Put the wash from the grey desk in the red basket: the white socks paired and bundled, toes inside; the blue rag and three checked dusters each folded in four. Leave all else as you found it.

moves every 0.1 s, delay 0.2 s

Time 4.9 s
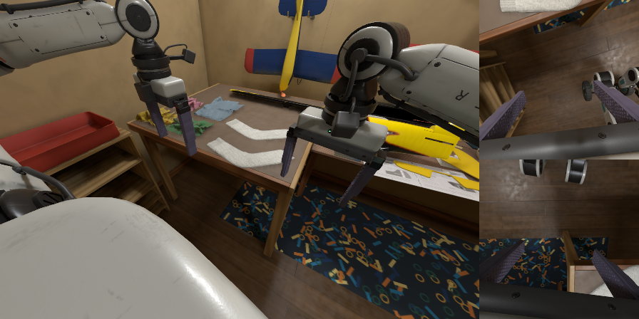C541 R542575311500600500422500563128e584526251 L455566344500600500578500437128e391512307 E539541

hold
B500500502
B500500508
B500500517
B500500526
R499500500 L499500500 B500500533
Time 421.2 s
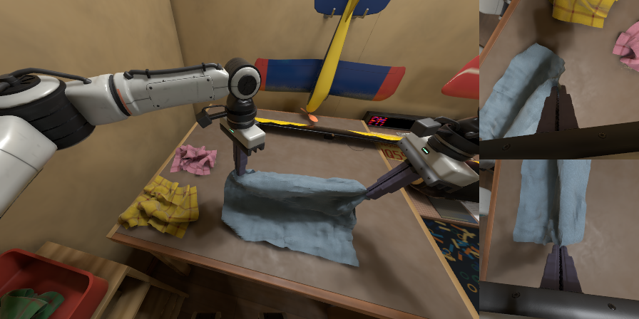C545 R589598313476597505523501597002e635535240 L501598334500600499444500583002e433531302 E500545

R506518524 L506519524501496500500
R505514519 L505514520501496499500
R503508511 L502508511
hold
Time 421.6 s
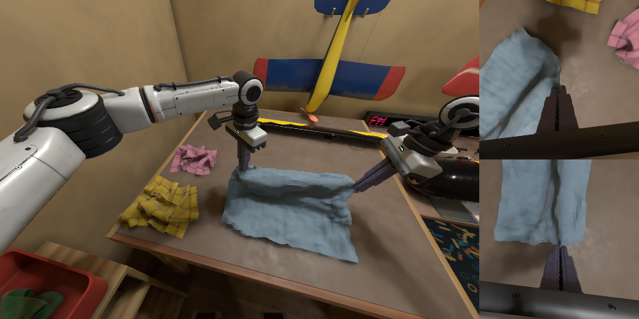C545 R591605323476597505523501597002e633534249 L503605344500600499439501579002e440535302 E500545

hold
L500499500
hold
hold
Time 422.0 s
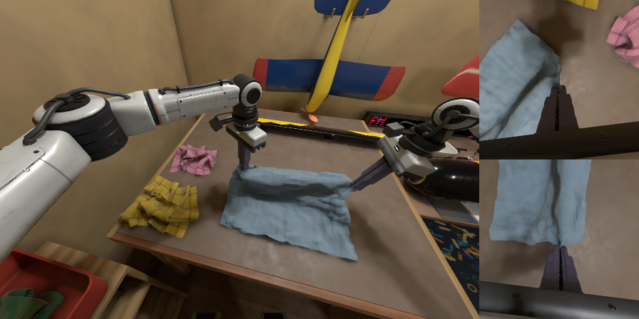C545 R592605323476597505523500597002e633534249 L503605344500600500439500579002e441535302 E500545

L500499500
hold
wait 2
R499503495505500501500 L499503497505500499500
R497506489511499502500 L498506493510500498500
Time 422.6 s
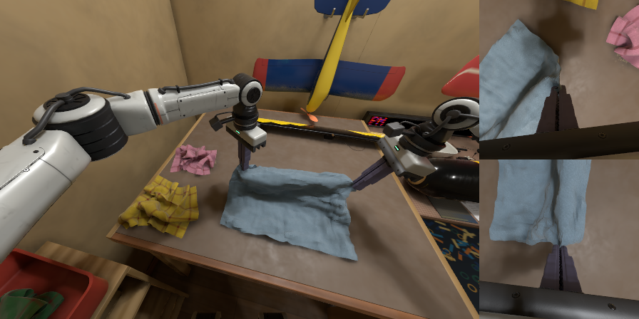C545 R591605323476597506523499597002e633534249 L504605344501600501439499579002e441535302 E500545

R496507484516499503500 L497507488514501497500
R496508482518499504500 L497508486516502497500
R496509481517498504500 L496509485516503497500
R496509482517498504500 L496510485515503498500e481498497
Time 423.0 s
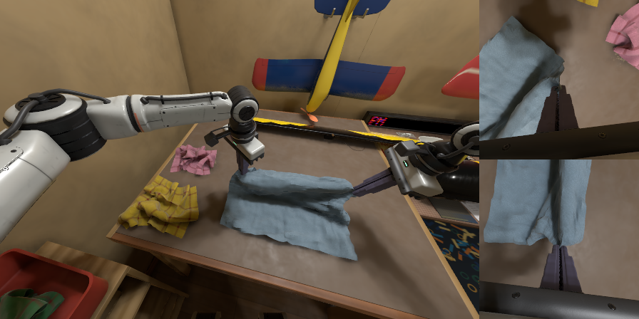C545 R590609316472591529522477595002e637537231 L502608339505597524441484579002e429535302 E500545

R496510483517498503500e496505451 L496510484515505499500
R496510483517497503500 L496510482515506499500
R495509483516496503500 L496510482515506500500
R495509483516496503500 L496509483516506500500
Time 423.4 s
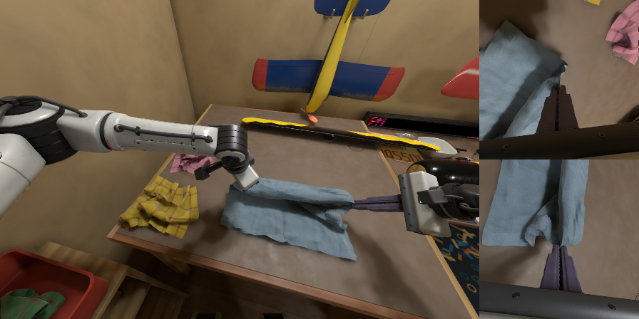C545 R588613308466579551520454586002e636539209 L500613331511589545446467577002e421536300 E500545

R496510483516496504500 L496510484516506501500
R497509484516495504500e487508468 L496511484516506502500
R499511484516496501500e483520465 L496511484516506502500
R499512484516497499500 L496511485516506501500
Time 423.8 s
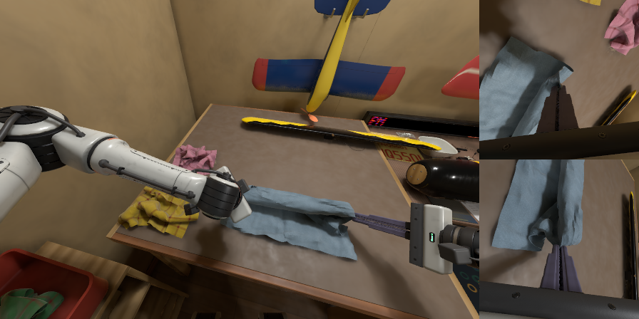C545 R586617302460565564518437576002e631541193 L499617325514577562453450573002e421541300 E500545

R498511486514498498500 L497511487514503500500
R497511488513498497500 L497511488512500499500
R497511490511499497500e451550466 L497511490511499498500
R497506494506499498500e464535480 L498506494
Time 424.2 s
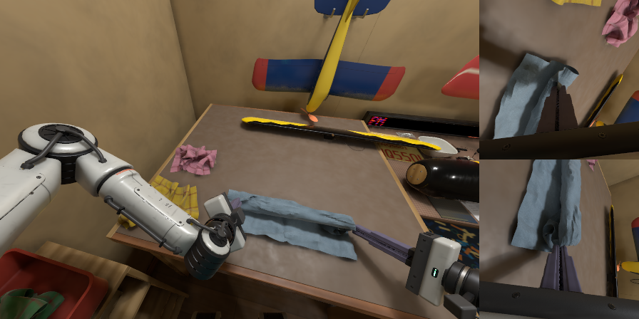C545 R585622295459551576515422560002e617558176 L498622318518562576456436563002e425550300 E500545

L499501499502500500500
L500501501
hold
L500500500
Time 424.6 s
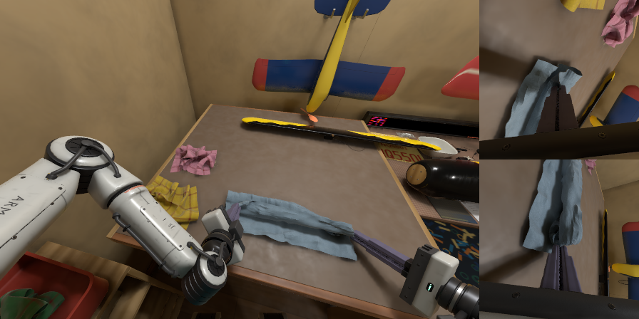C545 R584624294459547578513418556002e608567171 L497624317519557580455433559002e427553300 E500545

hold
R502494502497501500500e516482506 L500494502497499500500
R503486505492503500500e538455519 L499485505492498500500
R502480508488503500500e548437532 L499480507488497500500
R500477510487503500500e540439540 L498478507487496500500
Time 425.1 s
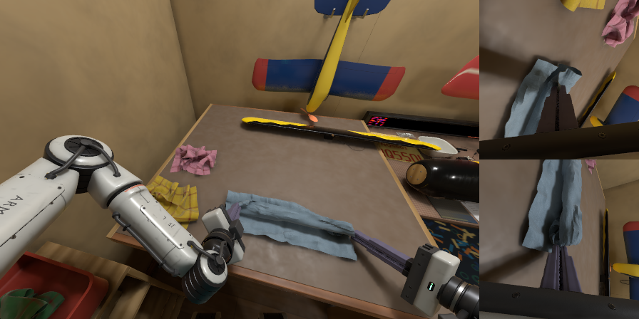C545 R585621295461552576514422561002e616557175 L497621318518562577454436562002e425550300 E500545

R497475512487503500500 L498476507486496500500
R497471513486504500500 L498471509485496500500
R500467514484505500500e512489524 L499467511483496500500e491483498
R501466514483506499500e514495530 L499465512483496501500e489467495
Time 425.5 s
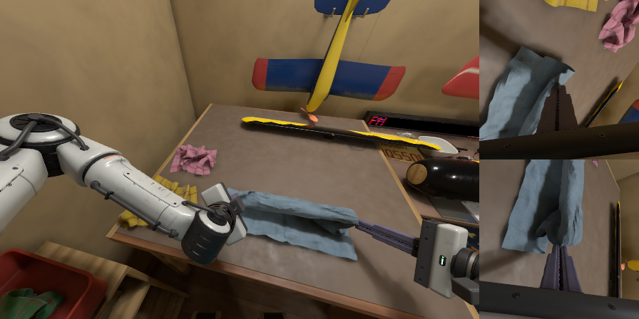C545 R584611299463565566516434574002e629537189 L497611321514575565451449570002e418537299 E500545

R500465515483505498500e514501539 L497466512483495501500e497473497
R499463514483504497500e514504548 L497463513484494501500e497474496
R498461515483504496500e513502557 L497463514484494501500
R497464516484503496500 L498463516485495501500
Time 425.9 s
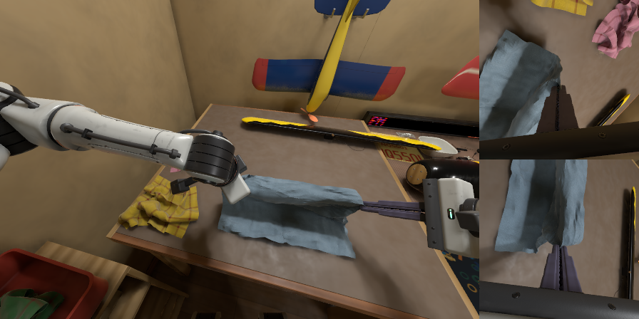C545 R584596306469581550520455587002e635537206 L496596326509589544446467577002e415526298 E500545

R499464518486502496500 L498465517487495501500
R499465521488502497500 L498465521489495501500
R499464524490502497500 L499464525491494501500
R500467528491501497500 L500466529493494500500
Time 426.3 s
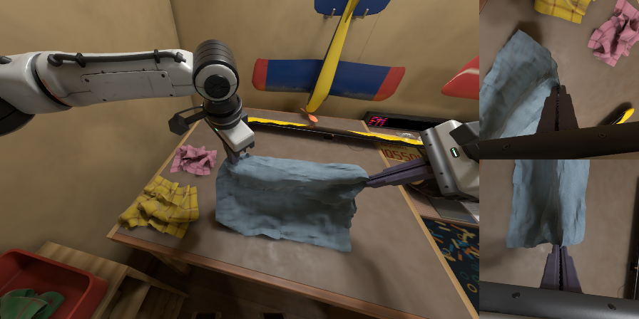C545 R583577315476593529522476595002e637535233 L495577335505597523439485578002e420519298 E500545

R501472530493500497500 L501472530495494500500
R503484529496500498500 L503484530497494500500
R505498526 L504498527499494500500
R503511514 L502510515
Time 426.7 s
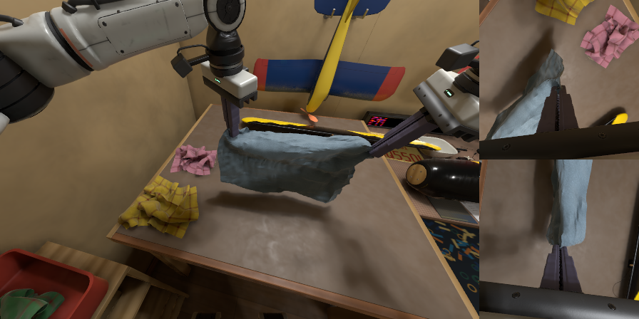C545 R584565327479596518522487597002e631530254 L496565348504599513433493574002e432515299 E500545

R500518499 L499517500501500500500e494505501
R497521485 L496521486501503500500
R495522476 L494523476500505501500
R494522473499500501500 L493523473499505501500
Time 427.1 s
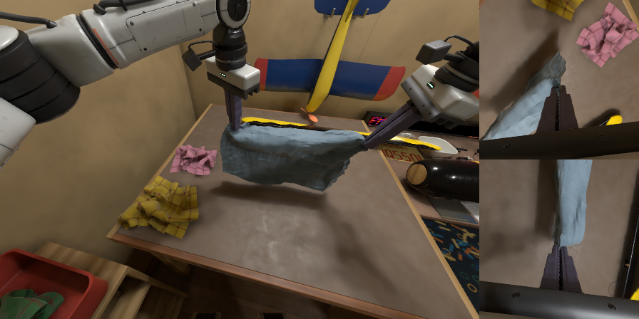C545 R584572328480596519523486596002e631532253 L496572349503599514432492573002e431517299 E500545

R493520472499500502500 L493520472498505501500
R493519471499500503500 L494518472498505501500
R494518471498499504500 L494518471498505501500e484505497
R494517471498499506500 L493518471497506501500
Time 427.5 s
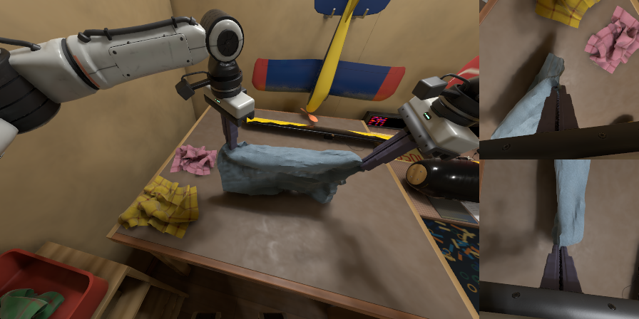C545 R581581316478596519523486596002e635535242 L493581337503599513438491578002e422522299 E500545

R493517471498499506500 L493517471497506501500
R493517471499499507500 L493517471497506501500
R493518471499499508500 L493518471497506502500
R494518471499499509500 L493518471497506502500
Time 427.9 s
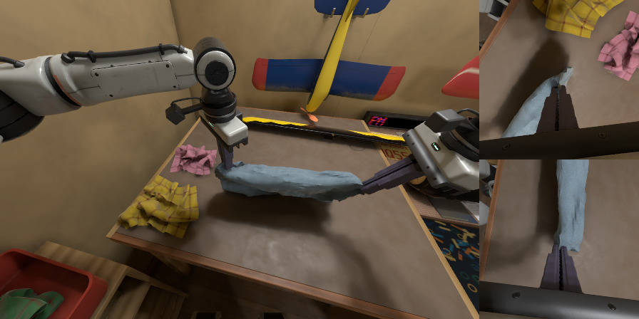C545 R578588305470594517523490597002e637536228 L490587325502599510445493583002e416524298 E500545

R494517471498499509500 L493517472497506501500
R493516471498500509500 L493516472497506501500e489504497
R493517471499500508500e495499467 L493517471497506501500
R494516471499500508500e494500467 L493517471497505501500
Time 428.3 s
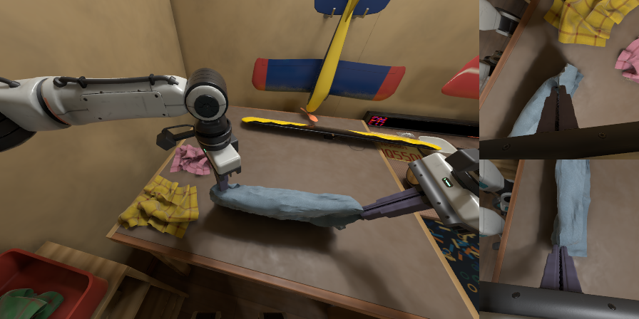C545 R575596290456589515523495597002e636535212 L487596311501600506454496589002e412528297 E500545

R494515472499500507500 L493516471496505501500
R495514475499499506500 L494513475497505501500
R496512479499499505500 L495511480498504501500
R498506489499500503500 L497507489
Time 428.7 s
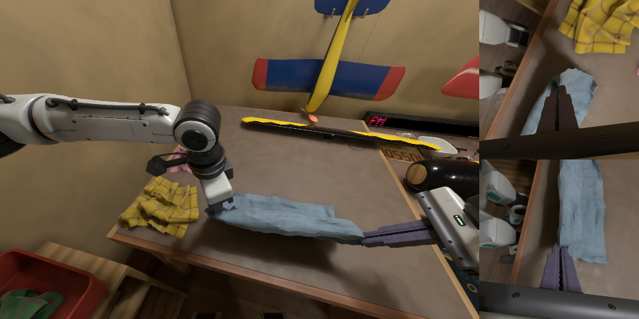C545 R572603279447584514523498597002e633535199 L484603300500600502460499592002e409531296 E500545

R499502496 L499502496499501500500
hold
hold
hold
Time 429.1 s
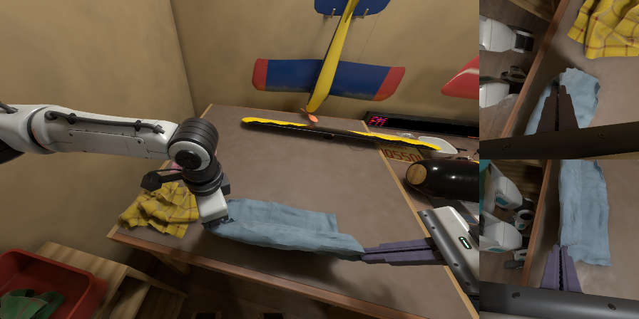C545 R571605275444582513523500597002e632534196 L483605295500600500463500593002e408532296 E500545

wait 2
R503505509499500496500 L502505510
R505510519498500491500 L504511520
R506513524497500489500 L505514525
R506514523497500488500 L505514525
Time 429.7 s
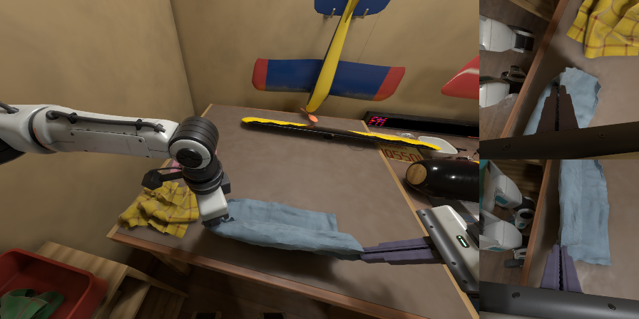C545 R572607278448584512523500597002e634534203 L484606299500600500463500593002e409534297 E500545

R506514522497500487500 L506514523
R505514522497500487500 L506514523
R505515521497500486500 L505515523
R504516519498500486500 L505516522
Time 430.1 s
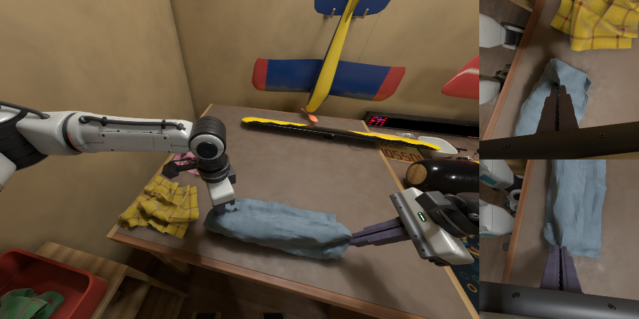C545 R574613288464593508523501597002e637537222 L486613309500600500463500593002e413537298 E500545

R504518517498500486500 L504518520
R504520515497500486500 L504520517
R502522512497500486500 L503522514e508507502
R501522508498500487500e489508536 L503522510e507508501
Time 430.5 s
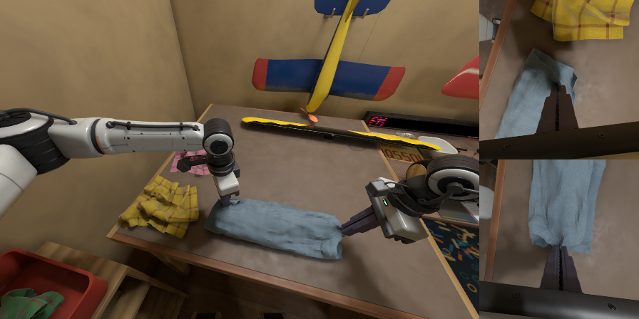C545 R576622297487599502523500597002e635541241 L488622319500600500463500593002e417542299 E500545

R501514504499500492500 L501514505
hold
hold
hold
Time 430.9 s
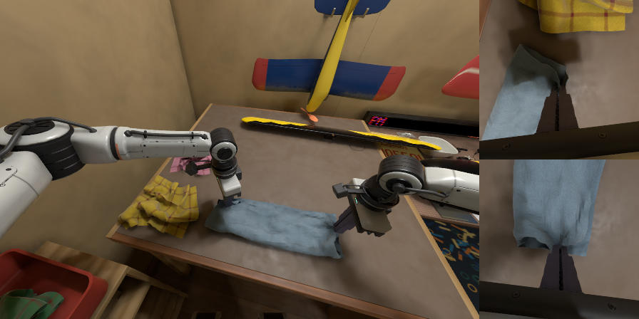C545 R577628299500600500523500597002e632543251 L489628322500600500463500593002e419544299 E500545

R501503502 L499501504500498500500
R502507504 L498502509500496500500
R503508505 L498502510500496500500
R503507505500500500510 L498502509500496500510
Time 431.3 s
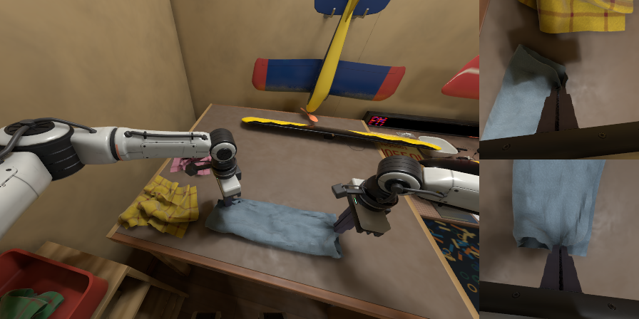C545 R577629300500600500523500597002e632544252 L489628324500600500460500592002e420545300 E500545

R502505503 L499501506500497500507
R502503502
hold
L500500500
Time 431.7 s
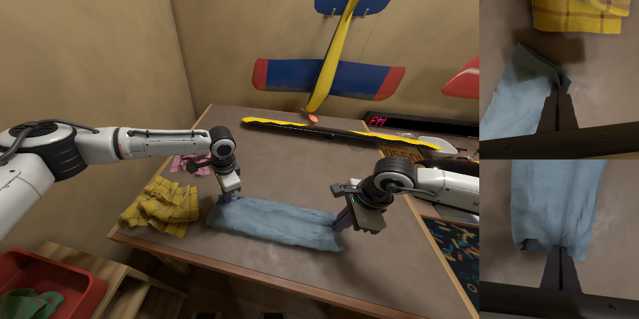C545 R578631301499600500523500597012e631544252 L488629326500600500456500590003e420545300 E500545

hold
hold
hold
hold
hold
hold
L500500500
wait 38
R500501500500500500512 L500500500500500500508
hold
R500501501
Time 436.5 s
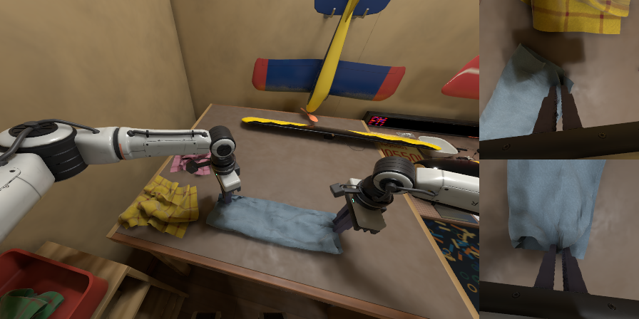C545 R578631301500600500523500597012e631544252 L488629326500600500456500590009e420545300 E500545

hold
hold
hold
R500501500500500500512 L500500500500500500509
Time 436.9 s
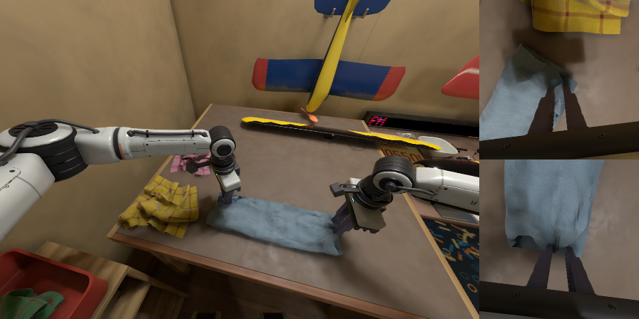C545 R578631302500600500523500597024e631544253 L488629326500600500456500590017e420545300 E500545

hold
R500498500 L500498500500500500505
R502485500 L499486500500497500500
R503471500500500500504 L498474501500493500504
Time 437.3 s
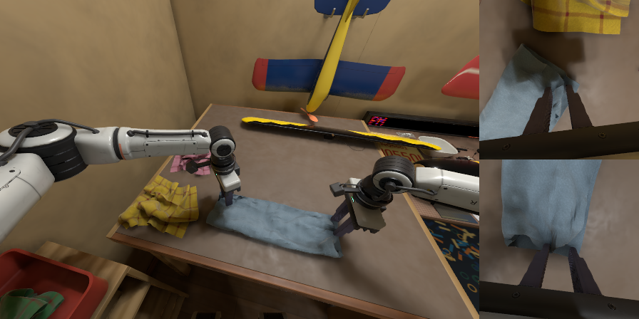C545 R578630302500600500523500597036e631544252 L488628326500600500456500590031e420545299 E500545

R502469499 L497472500500491500500
R502475499500501500500 L498476500500489500500
R502481499500502500500 L500481499500487500500
R502485500500503500500 L501484497500486500500
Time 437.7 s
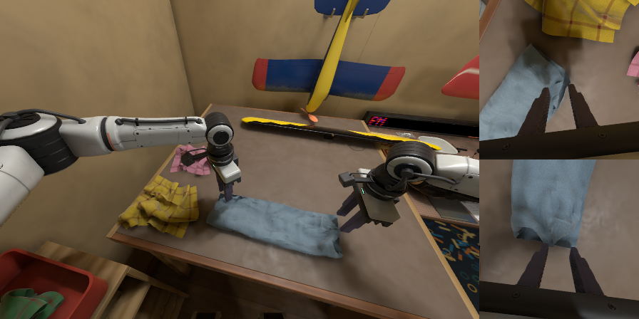C545 R579619302499600500523500597040e633541250 L487617326501600500445500583035e418540299 E500545

R502488500499504500500 L502486495499484500500e500490501
R502489500499505500500 L501488494499483501503
R501491500500505500500 L502490493500483501500
R502492500500505499500 L502491493500483500504
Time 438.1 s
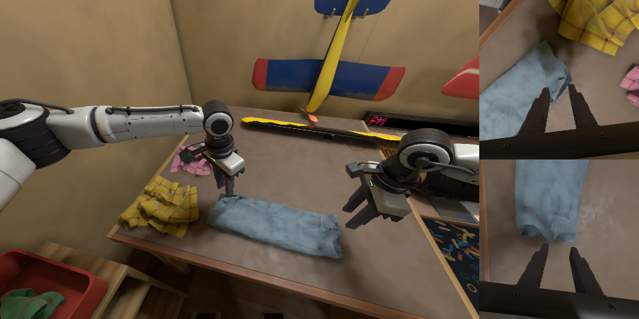C545 R580613302499600500530500595040e633540249 L488611324500600500424500565035e417536299 E500545

R502492499500505499500 L502491494500484500500
R501494500500505500500 L502493495500486500500
R501495500500505500500 L502494495500488500500
R501496500500504500500 L501495496500491500500
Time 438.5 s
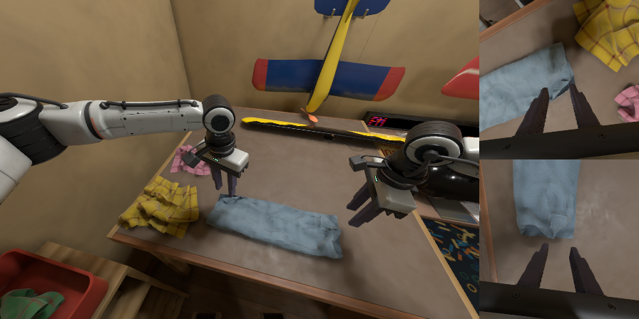C545 R581610301500600500537500593040e633539248 L489607321500600500411500546039e417535299 E500545

L500497498500495500500
R500499500
hold
hold
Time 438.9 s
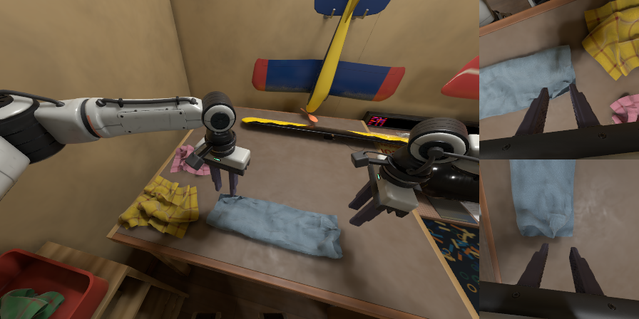C545 R581609301500600500540500592040e633539248 L489606321500600500408500539039e417534299 E500545

hold
hold
hold
L500501500
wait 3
R501501500499502502500 L502500499500500500504
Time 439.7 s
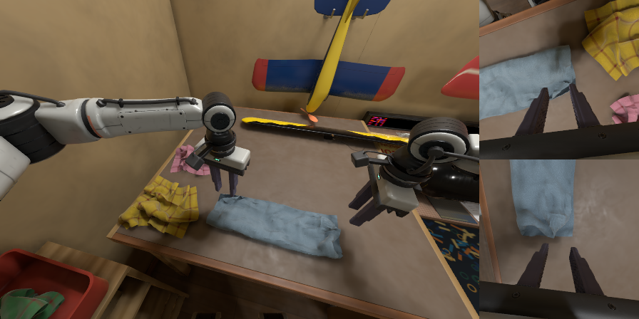C545 R581609301500600500540500592040e633539248 L489606321500600500408500540039e417534299 E500545

R502502500499505505497 L504499498500499500506
R503502500499507507500 L506499498
R503502500498508507500 L507499497500499500509
R503503500498510508500 L507499497
